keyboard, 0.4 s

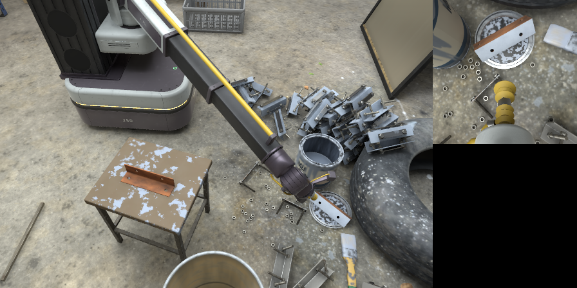R 324 918 539, 53 82 20, 41 -5 -91, 40. Camera 1091, -1 76 65, 100 1 0

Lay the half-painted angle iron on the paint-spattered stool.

> d43 f78 w7 i11 q6 l2
